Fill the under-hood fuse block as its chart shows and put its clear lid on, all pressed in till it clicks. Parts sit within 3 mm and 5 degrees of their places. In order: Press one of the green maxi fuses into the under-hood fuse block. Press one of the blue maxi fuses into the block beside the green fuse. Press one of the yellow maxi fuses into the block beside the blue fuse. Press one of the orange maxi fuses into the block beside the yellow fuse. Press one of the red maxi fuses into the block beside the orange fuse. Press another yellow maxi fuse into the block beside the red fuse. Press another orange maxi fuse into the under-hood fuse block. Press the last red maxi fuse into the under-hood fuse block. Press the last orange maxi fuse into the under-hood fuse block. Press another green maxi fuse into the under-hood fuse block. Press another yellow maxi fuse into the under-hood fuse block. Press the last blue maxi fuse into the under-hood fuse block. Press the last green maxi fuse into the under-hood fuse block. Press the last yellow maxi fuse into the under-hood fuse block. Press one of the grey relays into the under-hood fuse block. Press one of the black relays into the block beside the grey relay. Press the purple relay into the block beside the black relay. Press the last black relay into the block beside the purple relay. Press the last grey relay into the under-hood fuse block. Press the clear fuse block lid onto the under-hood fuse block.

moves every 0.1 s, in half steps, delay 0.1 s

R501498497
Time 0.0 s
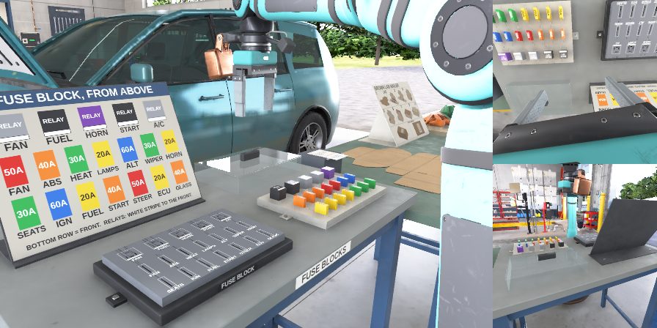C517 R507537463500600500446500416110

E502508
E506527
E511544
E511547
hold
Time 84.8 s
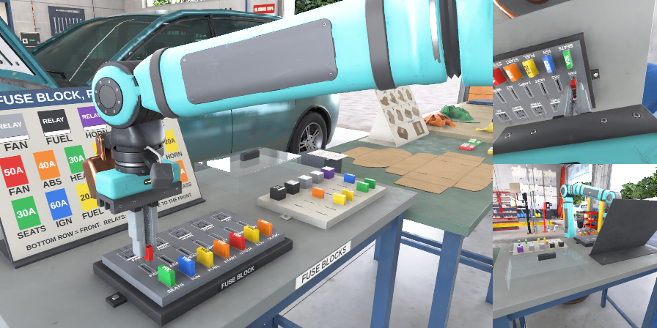C517 R464576378500600500431500428007

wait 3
R503498500
hold
hold
R501504501
R501508501
R501514501
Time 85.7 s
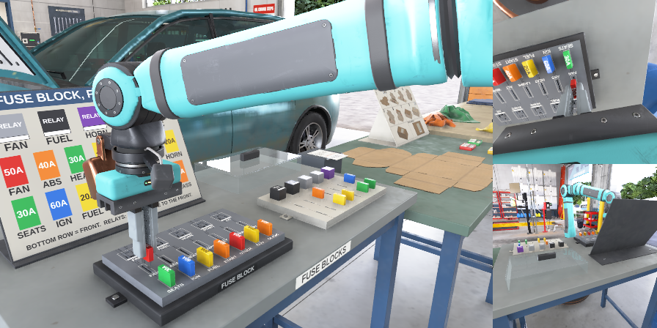C517 R464577378500600500431500428007

R503518500
R501524499
R503530497
R503534500
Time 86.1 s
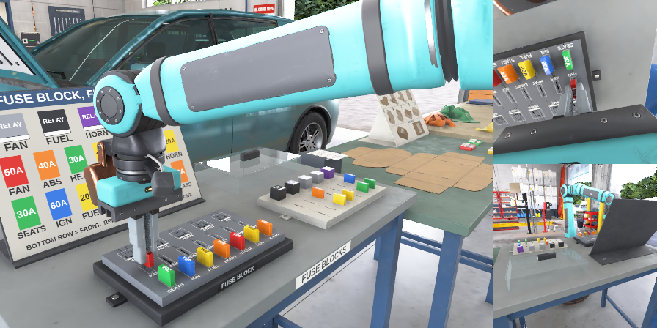C517 R464579378500600500431500428007

R503536500
hold
R503524500
R501510499
R501496499
R501494499
hold
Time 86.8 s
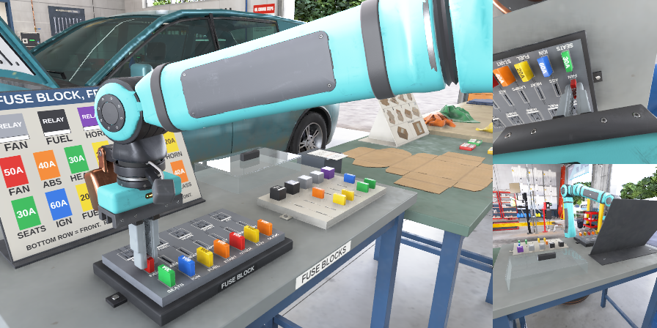C517 R464581378500600500431500428007

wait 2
R503494500500500500516
hold
R503494500
hold
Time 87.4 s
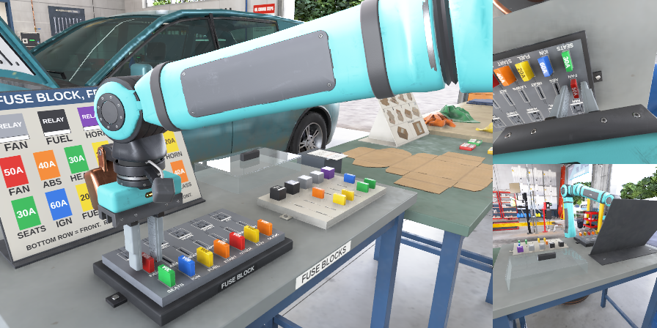C517 R464581378500600500431500428023

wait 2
R501494499
R503478500
R507462504
R526450525
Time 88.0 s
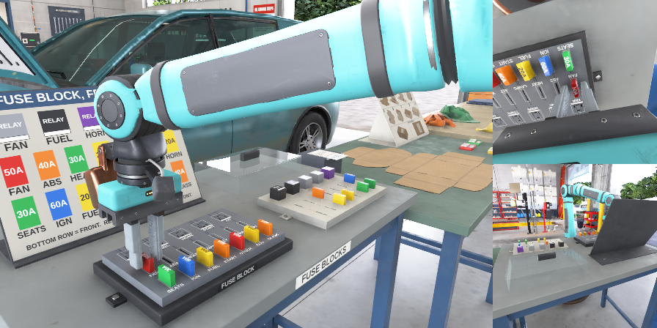C517 R464580379500600500431500428023

R550450549
R575462575
R594476596
R604490606
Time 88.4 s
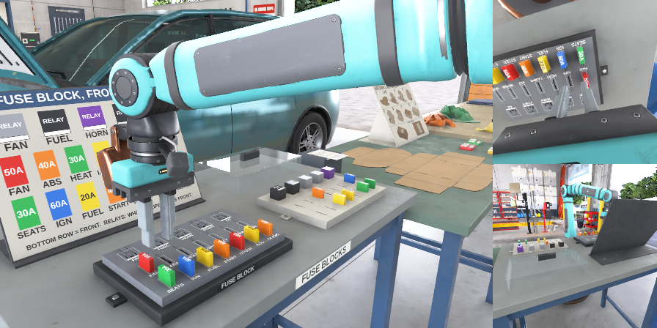C517 R469573384500600500431500428023

R609496612
R610498613
R612498614
R612498614
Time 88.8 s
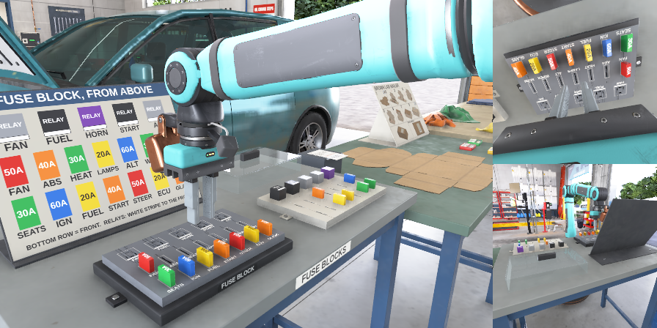C517 R485572401499600499431499428023

R613500616
R613500616
R613500616
R612498614
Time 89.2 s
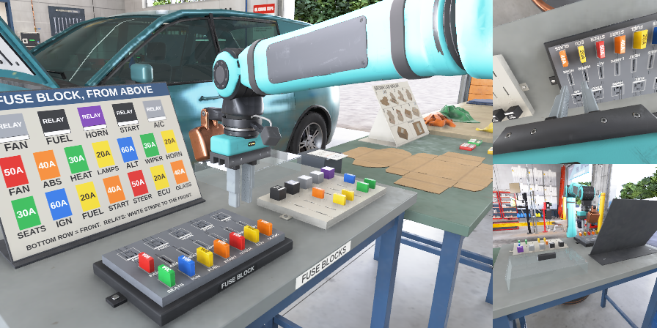C517 R501572418499600499431499428023

R612498614
R613500613
R613500613
R612500614
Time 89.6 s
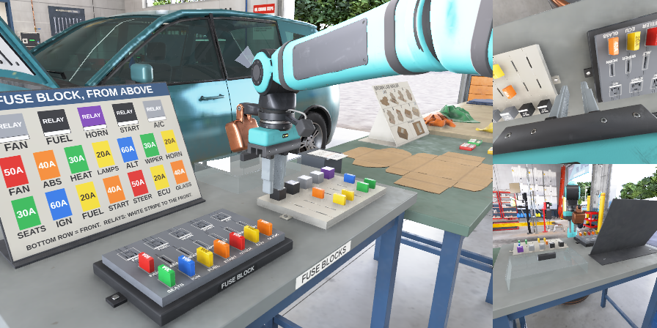C517 R518572436499600499431499428023

R611500613
R605504607
R595510597
R577520575
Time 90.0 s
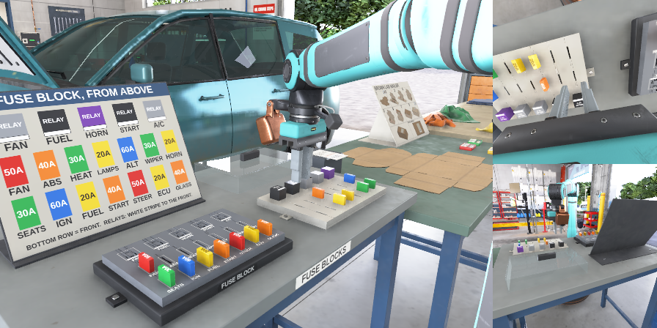C517 R535572453499600500431499428023

R558526558
R536528535
R521524519
hold
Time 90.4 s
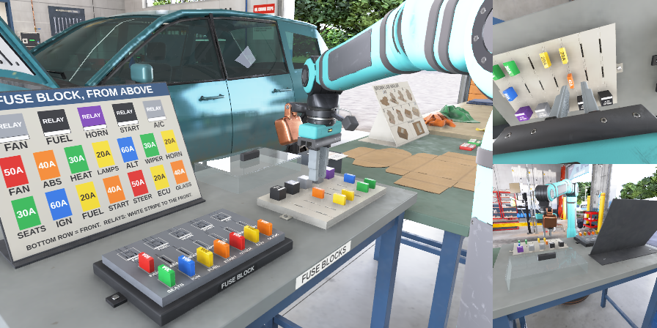C517 R545575463500600500431499428023

R504506502
hold
hold
hold
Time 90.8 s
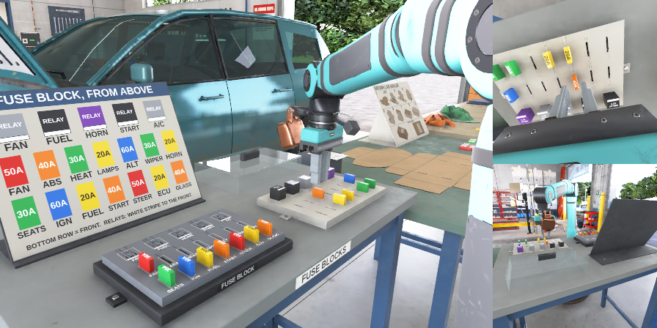C517 R546578465500600500431500428023

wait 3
R500498494
hold
hold
R500496497
hold
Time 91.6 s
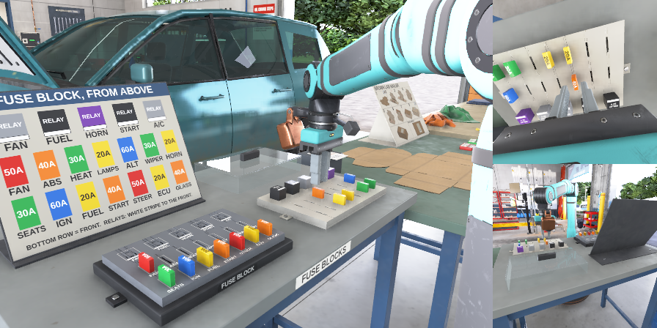C517 R546578464500600500431500428023

hold
R500514497
R500532497
R500540497
R500538497
R500526497
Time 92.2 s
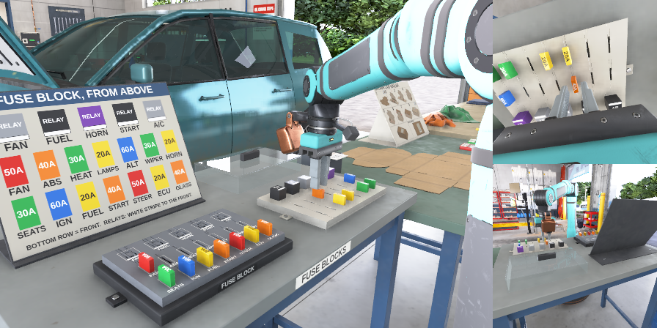C517 R546581464500600500431500428023

R500516497
hold
hold
hold
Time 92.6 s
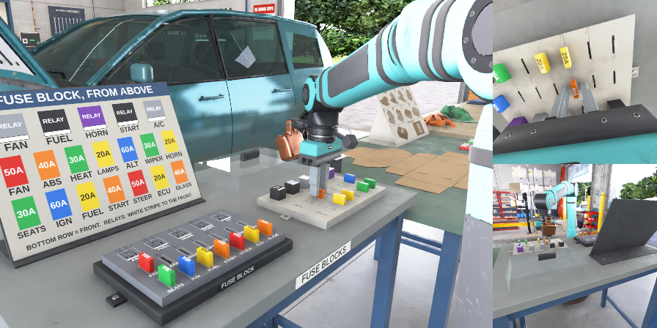C517 R546585464500600500431500428023

R500498497500500500476
hold
hold
hold
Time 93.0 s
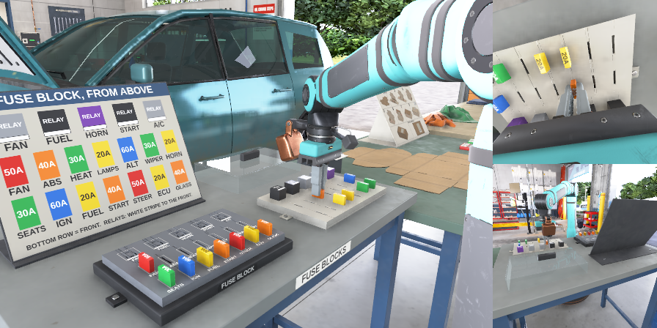C517 R546585464500600500431500428007

hold
R501496499
R501486499
R501468499
R496446493
R489422486
R470416465
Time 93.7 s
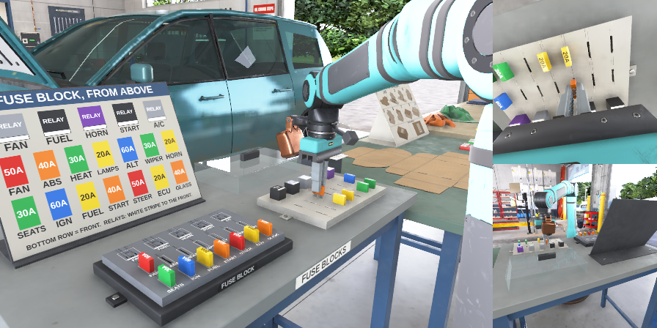C517 R546582464500600500431500428007

R444422438
R420442410
R403466393
R397482386
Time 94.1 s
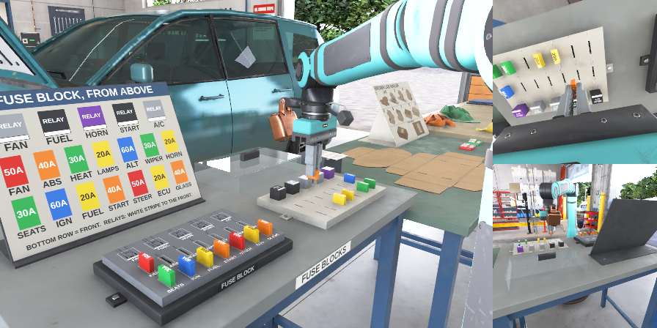C517 R539571457500600500431500428007

R392494384
R391498383
R391498383
R391500383
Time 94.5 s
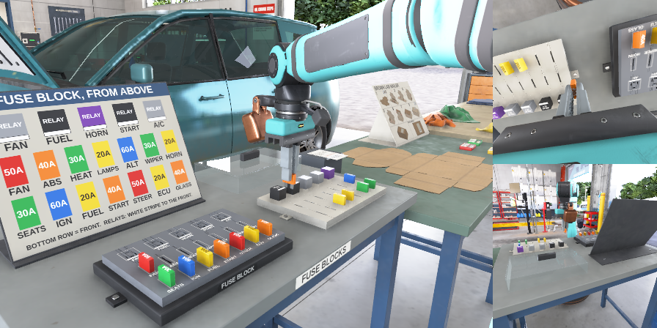C517 R523569441501600500431501428007

R391498383
R391500383
R391498380
R393498381
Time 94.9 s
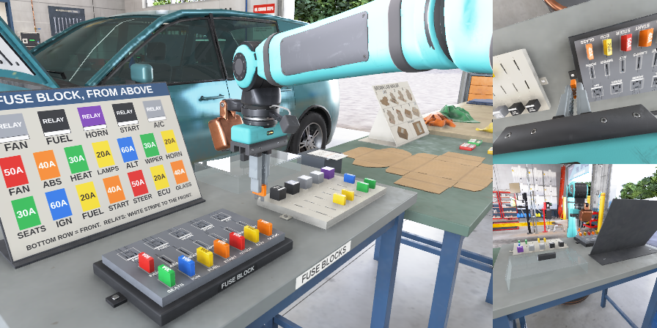C517 R506569423501600500431501428007

R393498381
R391500383
R390500384
R395506387
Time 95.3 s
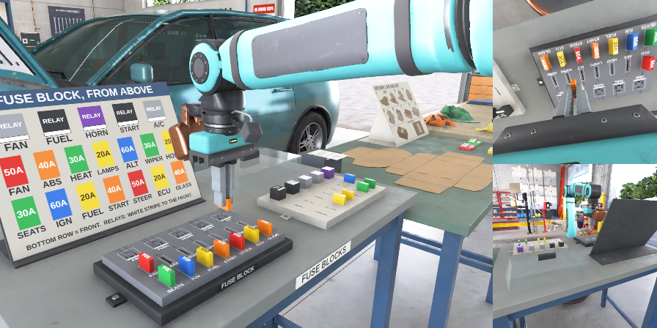C517 R490569406501600500431501428007

R405512397
R423524416
R444534438
R464538459
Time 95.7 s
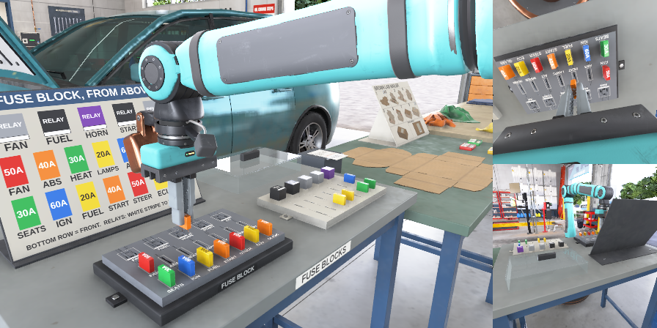C517 R475570390501600501431501428007

R479534478
R490522490
hold
hold
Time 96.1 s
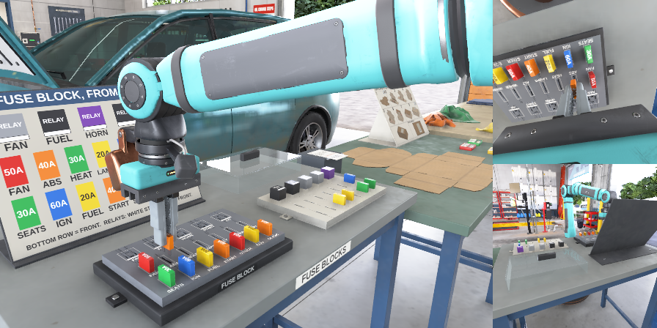C517 R470576385500600500431500428007

R501500499
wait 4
R503498500
hold
hold
R503504500
R503508500
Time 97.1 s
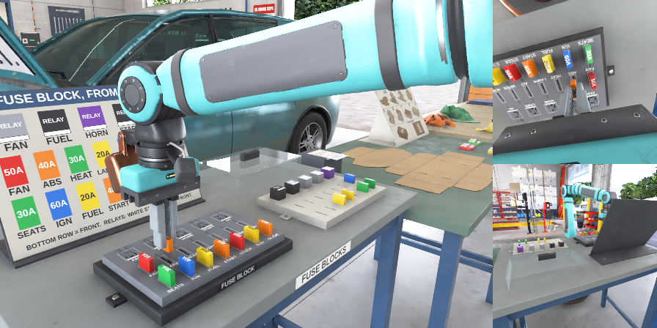C517 R470576385500600500431500428007

R503514500
R501518499
R501524499
R501530499
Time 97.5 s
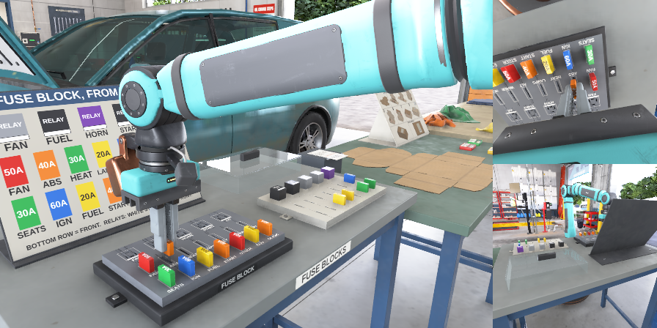C517 R470578385500600500431500428007

R503532500
R501532501
R503528500
R503522500
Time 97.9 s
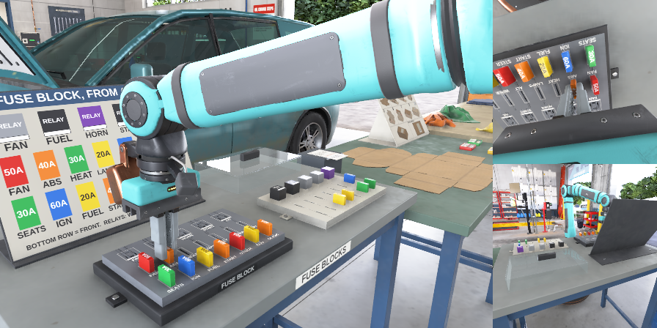C517 R470581385500600500431500428008

R503510500
R503496500
R503494500
R503492500
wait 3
R503492500503500500516
hold
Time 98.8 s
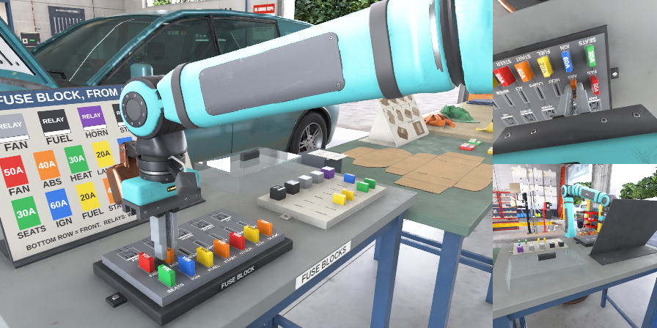C517 R470581385500600500431500428007

R501494499
R500498500500500500500
hold
hold
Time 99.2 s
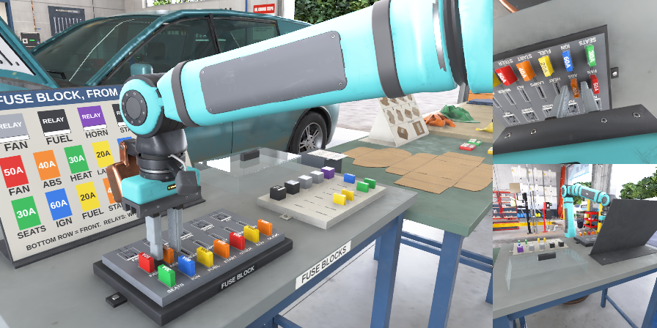C517 R470580385500600500431500428023

R503486500
R503470500
R517456512
R540450531
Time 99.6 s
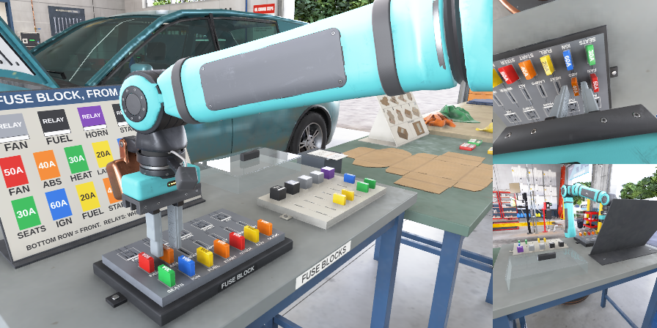C517 R470578385500600500431500428023

R568456554
R590470574
R605484587
R615492595
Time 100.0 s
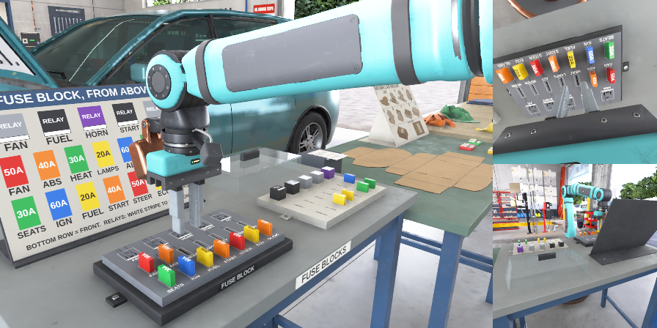C517 R480572393500600500431500428023

R619496599
R619498599
R619498599
R619498599
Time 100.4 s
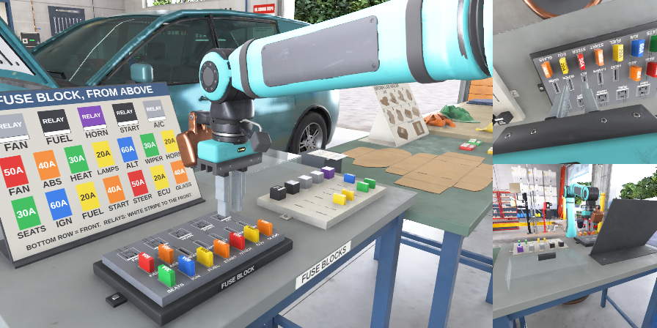C517 R497572408499600500431499428023

R621498600
R621498600
R621498600
R621500600
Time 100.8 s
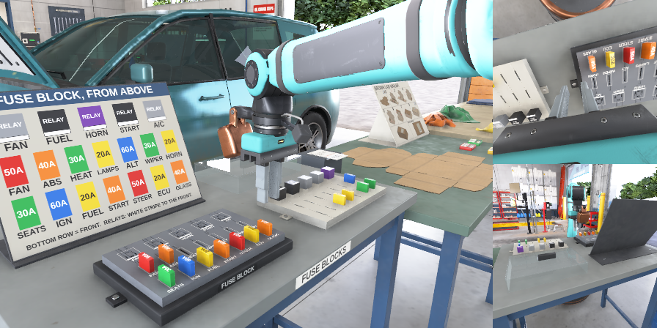C517 R515572423499600500431499428023

R621500600
R621500600
R621498600
R621498598
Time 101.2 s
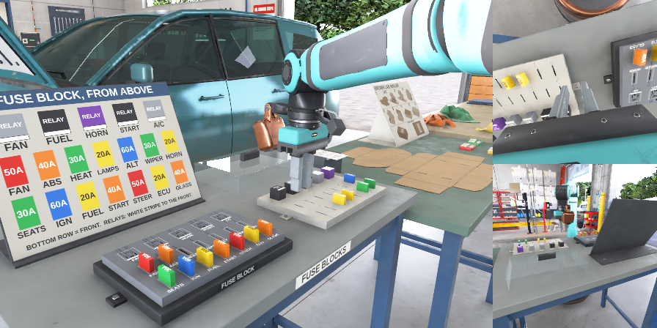C517 R533572439499600500431499428023

R621498598
R621498598
R621500600
R621500600
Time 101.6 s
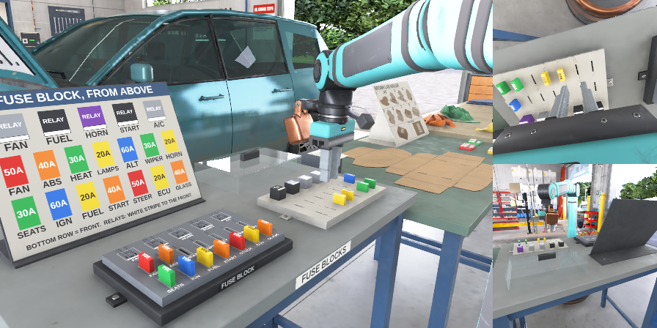C517 R551572454499600500431499428023

R617502596
R607506589
R590514574
R571522557
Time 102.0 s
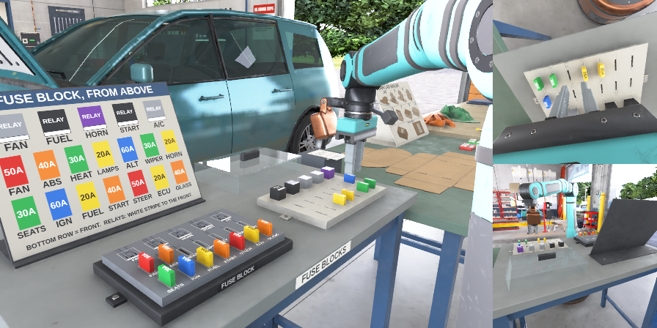C517 R568572468499600500431499428023

R550526538
R529526522
R515518510
R507510504
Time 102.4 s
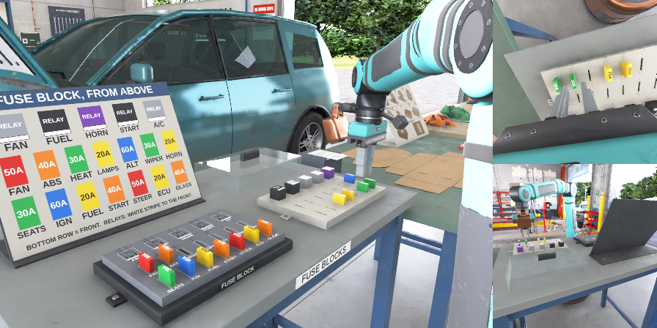C517 R576577475500600500431500428023

hold
R501500499
hold
hold
hold
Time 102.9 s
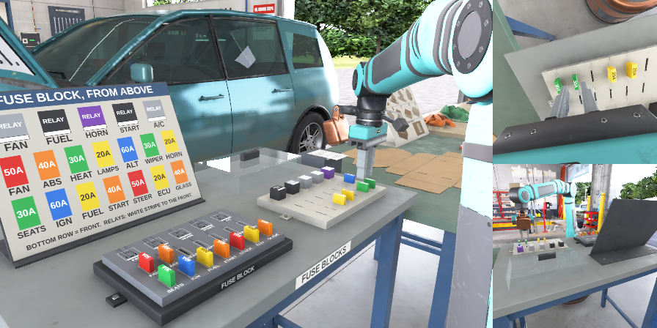C517 R576578475500600500431500428023

hold
R499496496
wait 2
R500514497
R500532497
R500540497
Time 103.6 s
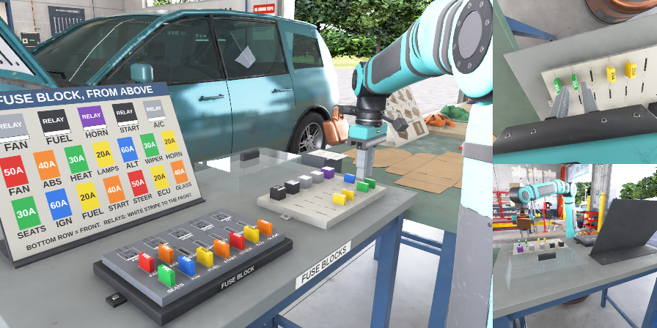C517 R576578475500600500431500428023

R500538497
R500526497
R500516497
hold
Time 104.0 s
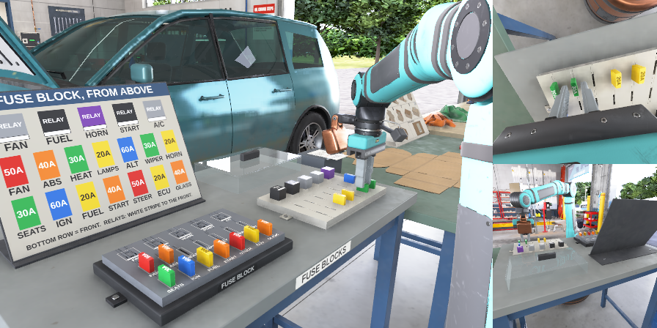C517 R576584475500600500431500428023

hold
hold
R500498497500500500476
hold
